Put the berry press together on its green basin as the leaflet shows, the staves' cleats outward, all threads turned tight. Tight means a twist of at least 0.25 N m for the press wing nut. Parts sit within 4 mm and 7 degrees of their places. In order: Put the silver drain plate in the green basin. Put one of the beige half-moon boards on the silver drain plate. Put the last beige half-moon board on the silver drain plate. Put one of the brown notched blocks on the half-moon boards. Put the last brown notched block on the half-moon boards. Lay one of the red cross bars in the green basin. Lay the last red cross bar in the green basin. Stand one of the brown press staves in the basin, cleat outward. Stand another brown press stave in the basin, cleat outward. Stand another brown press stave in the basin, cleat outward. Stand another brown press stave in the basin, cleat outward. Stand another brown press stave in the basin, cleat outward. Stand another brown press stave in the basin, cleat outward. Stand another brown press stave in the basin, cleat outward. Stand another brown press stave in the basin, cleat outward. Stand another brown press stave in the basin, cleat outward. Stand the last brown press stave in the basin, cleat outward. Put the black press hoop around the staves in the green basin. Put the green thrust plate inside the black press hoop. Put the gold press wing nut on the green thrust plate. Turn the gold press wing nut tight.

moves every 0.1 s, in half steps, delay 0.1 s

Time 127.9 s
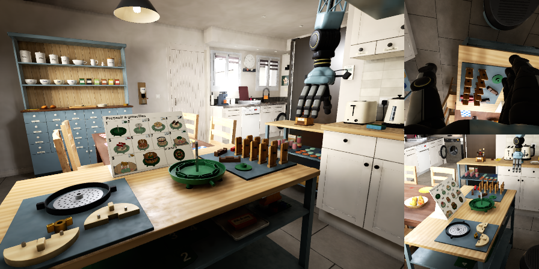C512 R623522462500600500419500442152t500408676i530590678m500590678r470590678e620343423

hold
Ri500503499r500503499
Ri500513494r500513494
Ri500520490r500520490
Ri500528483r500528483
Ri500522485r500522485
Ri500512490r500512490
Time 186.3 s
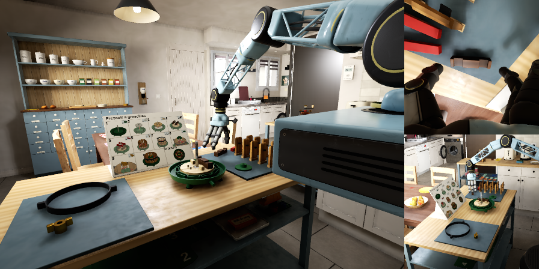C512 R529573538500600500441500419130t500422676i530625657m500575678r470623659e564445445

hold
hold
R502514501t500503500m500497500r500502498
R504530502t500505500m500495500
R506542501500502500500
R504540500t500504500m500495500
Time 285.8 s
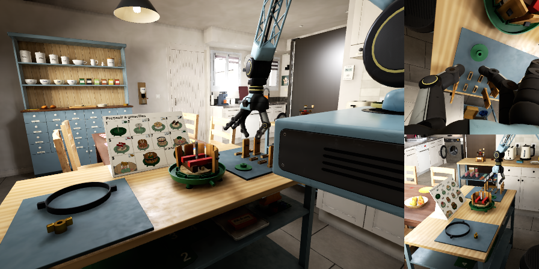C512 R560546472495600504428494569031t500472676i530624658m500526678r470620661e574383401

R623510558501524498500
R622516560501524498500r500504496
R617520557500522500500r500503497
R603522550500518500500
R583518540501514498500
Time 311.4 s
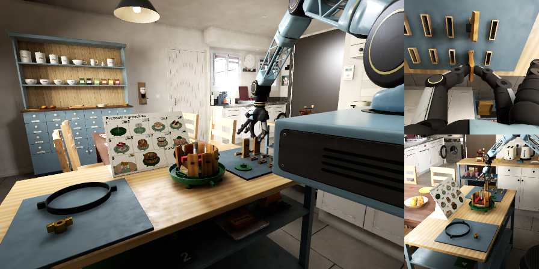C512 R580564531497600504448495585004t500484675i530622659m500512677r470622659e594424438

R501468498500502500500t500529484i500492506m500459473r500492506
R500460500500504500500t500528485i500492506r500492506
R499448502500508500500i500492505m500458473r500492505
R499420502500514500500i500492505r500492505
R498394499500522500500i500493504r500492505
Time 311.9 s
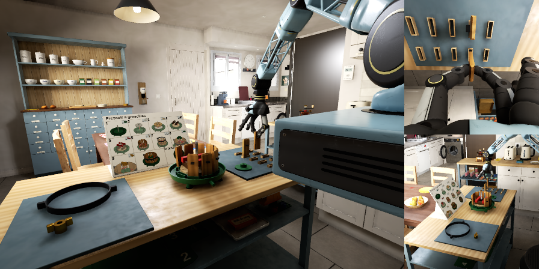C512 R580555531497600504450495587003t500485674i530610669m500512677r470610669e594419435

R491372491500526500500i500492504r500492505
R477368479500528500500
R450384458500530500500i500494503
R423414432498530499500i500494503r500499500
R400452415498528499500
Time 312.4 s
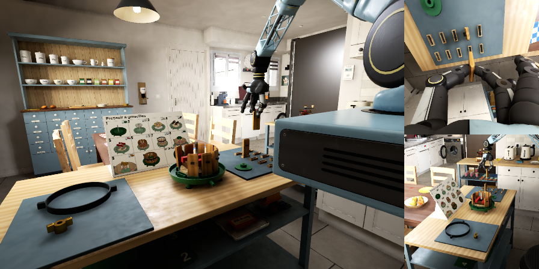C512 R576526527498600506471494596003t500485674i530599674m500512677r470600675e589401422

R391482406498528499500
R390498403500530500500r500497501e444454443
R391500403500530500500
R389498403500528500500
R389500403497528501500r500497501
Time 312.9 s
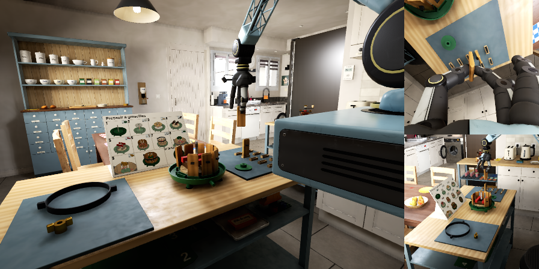C512 R549519504500600506497494600003t500485674i530595676m500512677r470597675e574387406

R389500403497530501500
R392500404500530500500
R390498403500528500500
R390498403500528500500
R389500405498530499500
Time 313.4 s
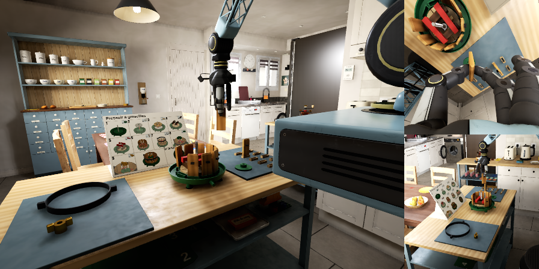C512 R520519479501600506523493597003t500485674i530595676m500512677r470594676e559380391

R390500405498530499500
R388500404500528500500
R392506404500528500500
R402530412500528500500e446510474
R413562425500530500500
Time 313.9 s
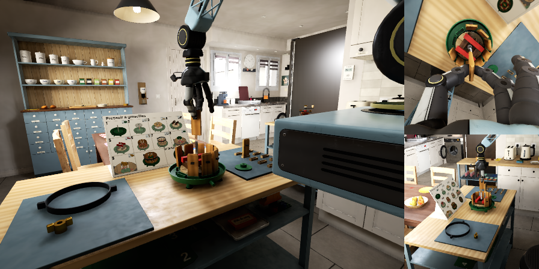C512 R492520455503600506547493588003t500485674i530595676m500512677r470594676e544378378

R444600452500528500500
R472618476499526502500
R494608494499522502500
R502584501501518503500
R502554501502510501500
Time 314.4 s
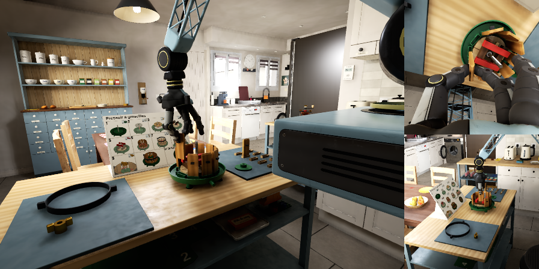C512 R479543444505600505567493574003t500485674i530595676m500512677r470594676e528389381

R501532498
R500520500500502500500
R502518501
R502518501
R500518500
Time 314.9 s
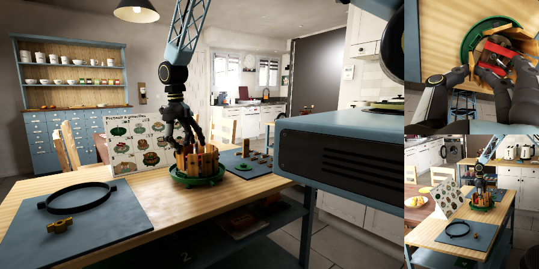C512 R479552444505600505570493571003t500485674i530595676m500512677r470594676e523394384

hold
R500504500
hold
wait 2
R501498498
R504500497
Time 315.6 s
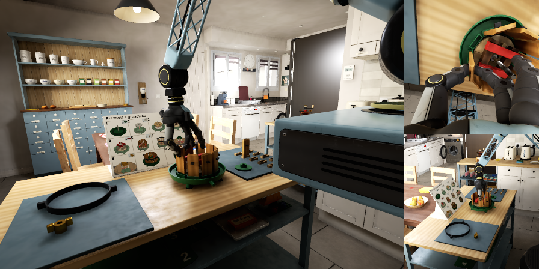C512 R479555444505600505570493571003t500485674i530595676m500512677r470594676e522395385

R504500497
R504502497
R503504499
R503508499
R500508500
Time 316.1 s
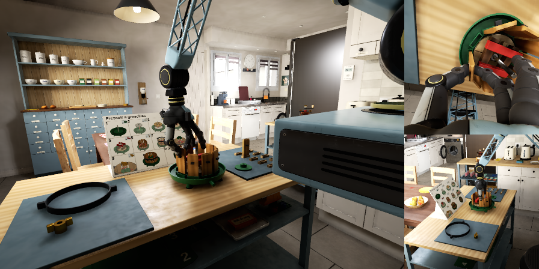C512 R480555443505600505570493571003t500485674i530595676m500512677r470594676e522395385

R500506500
R500506500
R500508500
R500510500
R501514498
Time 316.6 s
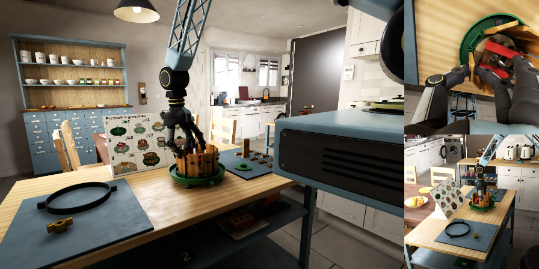C512 R480556444504600505570493571003t500486674i530595676m500512677r470594676e521395386

R503520499
R504526497
R504530497
R504530497
R506530497
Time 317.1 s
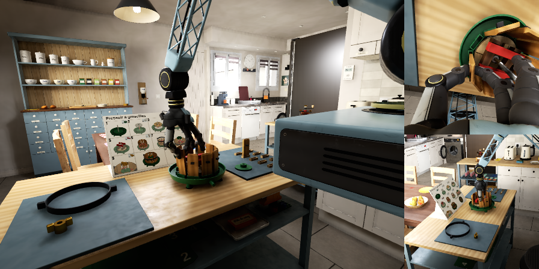C512 R479558444504600505570494571003t500486674i530595676m500512677r470594676e521396386

hold
R509530496
hold
R509528496
R506522497
R504512497
R501504498500500500500
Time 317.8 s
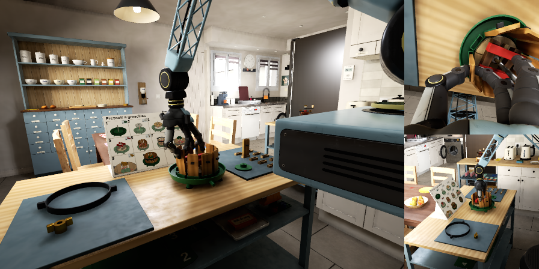C512 R479558444504600505570494571003t500486674i530595676m500512677r470594676e521397387

R501498498
R503496499503500504500
R505496498503500506500
R506496497505500507500
R508498498503502506500
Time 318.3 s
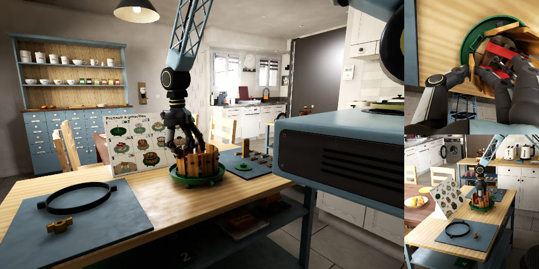C512 R479557444501600506570495571003t500486674i530595676m500512677r470594676e522395386

R505502498502502505500
R502506501
R500506500
hold
hold
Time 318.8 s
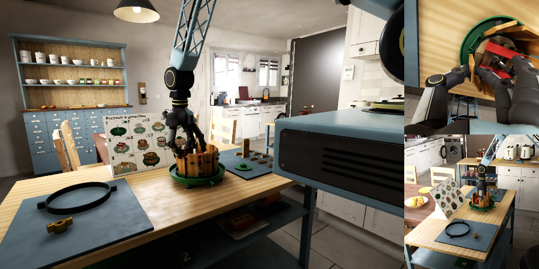C512 R480557443498600508571496570003t500486674i530595676m500512677r470594676e524394386

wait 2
R500504500500498500500
R499502502
R498500504500498500500
R495500504
hold
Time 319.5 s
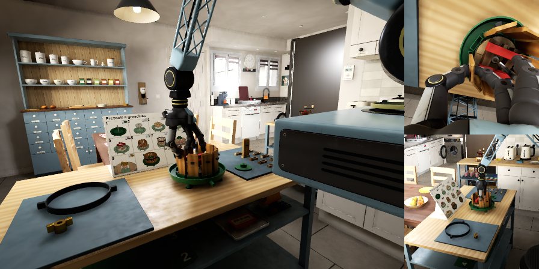C512 R480557444498600508570496571003t500486674i530595676m500512677r470594676e524394387

R497504501
R500504500
R500506500
R500506500
R501508498
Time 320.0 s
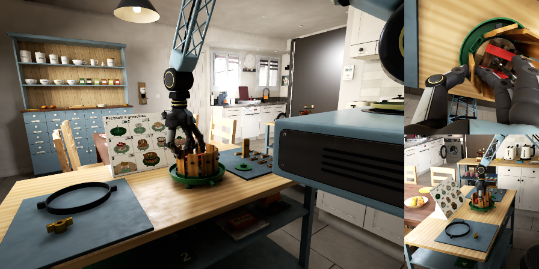C512 R479558444498600508570496571003t500486674i530595676m500512677r470594676e524395387

R500512500
R500514500
R500516500
R500514500
hold
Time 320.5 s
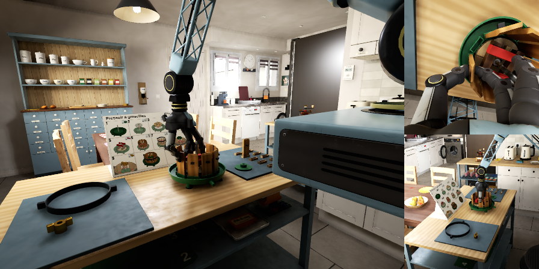C512 R479561444498600508570496571003t500486674i530595676m500512677r470594676e522396388

R502510501
hold
hold
R500506500t500521490m500467482
R500500500t500507497m500488495
Rt500499500m500499500
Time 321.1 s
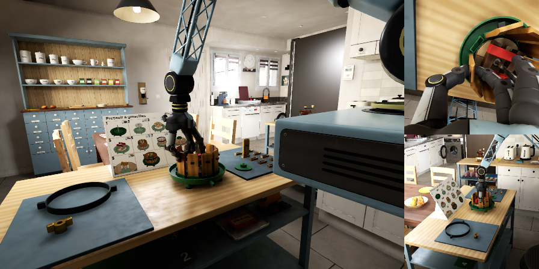C512 R479561444498600508570496571003t500486674i530595676m500512677r470594676e523396388

Rm500501500
Rt500499500
hold
Rt500497500m500502500
R500498500t500492500i500510495m500508500r500510495
R499484502t500486501i500517491m500513500r500517491e512492499
R501468503500498500500t500489501i500519489m500510500r500517491
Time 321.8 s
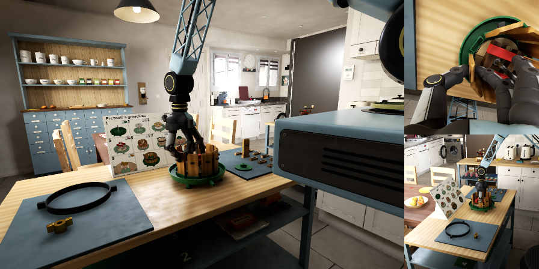C512 R479561444498600508570496571012t500481675i530596676m500517677r470596675e523396388

R506450506500494500500t500494501i500516489m500505501r500516489
R514438512498488499500i500512491r500514489
R527424526499478497500i500510492r500511491
R546418542499470497500
R566438562498464499500i500503497r500504497
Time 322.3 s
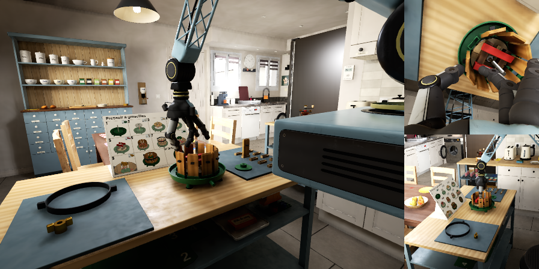C512 R482548447498600507564495577031t500471676i530621660m500526678r470621660e531389386

R587468580498460499500
R596494592498460499500i500501498
R599500591498460499500i500504496
R599500591499460497500
R602500595499458497500i500505496e575518560
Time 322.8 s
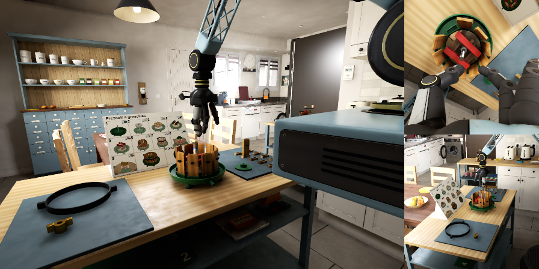C512 R503539466497600506534496594031t500471676i530620661m500526678r470625657e550386396

R602500595499458497500i500505496e578522562
R603500595501458498500i500503497
R601500595501458498500
R601500596501458498500i500501499
R603502595501460498500i500503497
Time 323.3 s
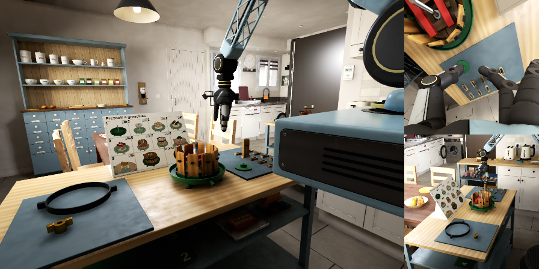C512 R529539490497600505497495600031t500471676i530623659m500526678r470625657e569392410

R603502596501460498500
R599510591501460498500i500503497
R590524586501460498500
R570546564503464499500
R544560541503472499500
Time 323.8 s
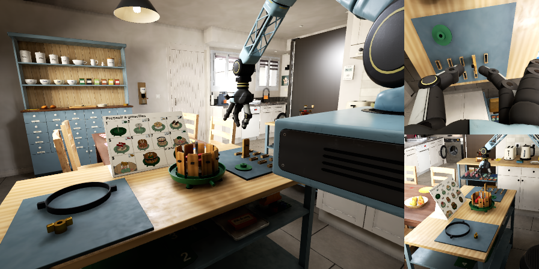C512 R555541514498600503462496592031t500471676i530622659m500526678r470625657e586403423

R520554517503482499500
R507536508503490499500
R504522505
R504518502
R501520503500500500500
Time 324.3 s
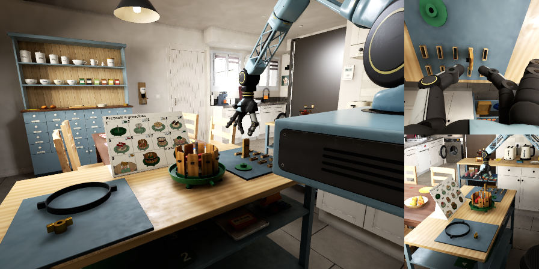C512 R561552520497600504448495585031t500471676i530622659m500526678r470625657e590412430

R502518501e507512508
R500510500
R500504500
hold
hold
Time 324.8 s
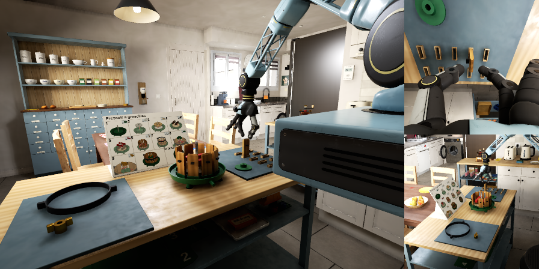C512 R562556520497600504448495585031t500471676i530622659m500526678r470625657e591414432

hold
R500514500t500501500i500502498m500498500
R498528499t500504500m500495500
R498538499t500505500m500494500
R498534499i500503497m500494500
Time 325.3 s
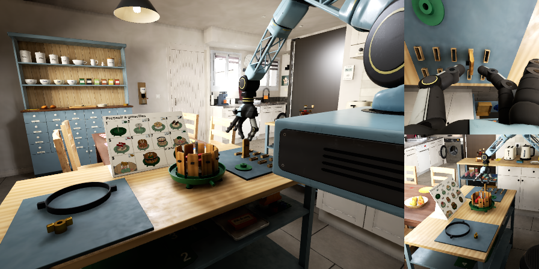C512 R561560520497600504448495585027t500473676i530621660m500523678r470625657e591416433

R500526500t500504500m500494499
R500520500t500504500m500494499
R500512500t500504500m500495500
Rt500504500m500496500
Rt500504500m500496500
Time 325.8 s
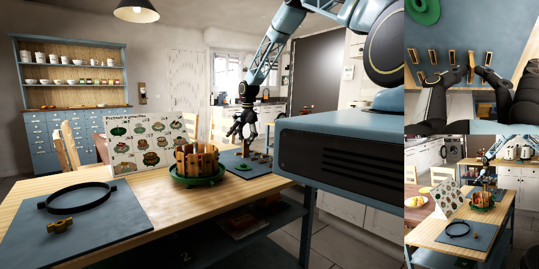C512 R561565520497600504448495585013t500479676i530621661m500515678r470625657e590419435

Rt500504500m500495500
Rt500504500m500495500
Rt500504498m500492497r500499501
Rt500516493i500501499m500476487r500494505
R500498500t500526486i500497503m500461474r500493506
R500488500t500529484i500493505m500458471r500492506
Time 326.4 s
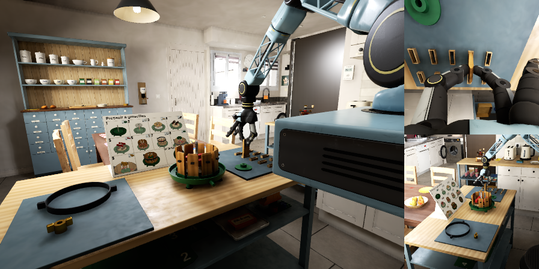C512 R561565520497600504448495585004t500483675i530620661m500510677r470622659e590419435

R498478499t500529485i500492506m500458472r500492506
R496472495i500492505r500492506
R492472494500502500500i500492505r500492505
R485464490500508500500i500492505r500492505
R477452483500516500500i500492505r500492505
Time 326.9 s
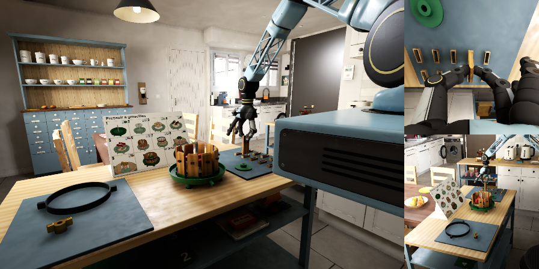C512 R560560519497600504449495586003t500484674i530608670m500510677r470609668e590416433

R463430471500526500500i500492504r500492505
R452410463500536500500r500492505
R441390457500544500500i500496502r500493504
R437382453500550500500i500495502e454424428
R430382449500552500500
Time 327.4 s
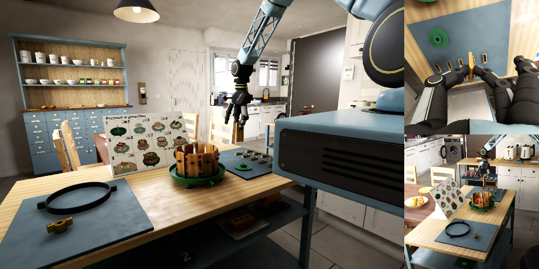C512 R549538511498600506476494597003t500484674i530599675m500510677r470598675e581402422

R424390442498552499500
R410408434498550499500
R401426427498550499500
R391452420500550500500
R386472417500552500500
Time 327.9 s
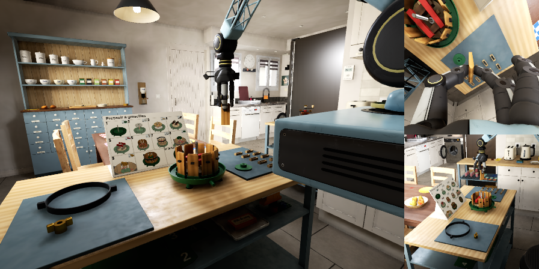C512 R527514495501600506521494598003t500484674i530595676m500510677r470597676e568386402

R383490413498552499500
R382496415498552499500e438492458
R383500413500550500500e440496459
R383502413500550500500e437500460
R383512413500550500500e431506463
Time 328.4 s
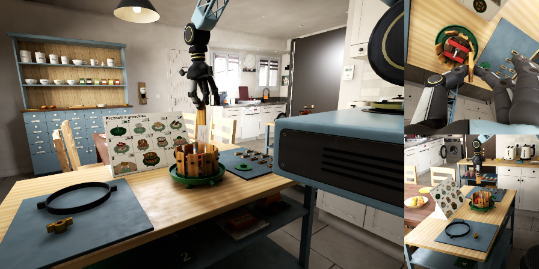C512 R497512473504600505562493578003t500484674i530595676m500510677r470597676e551381389

R389528419500550500500e429514471
R410566434500550500500e425530487
R435602452500552500500e423546504
R464626474500550500500e425556521
R487628491500546500500e435558529
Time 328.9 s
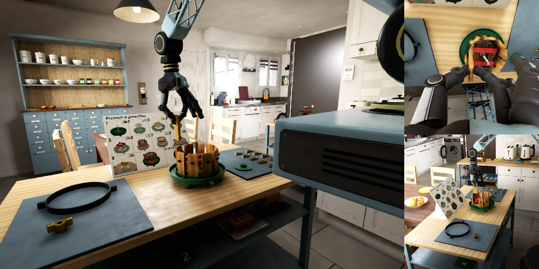C512 R474528456506600503590493543003t500484674i530595676m500510677r470597676e532387384

R500608500500538500500e449552527
R502584501502530501500e464542522
R500552500502518501500e477526513
R503532499e486516509
R502520501e492510507
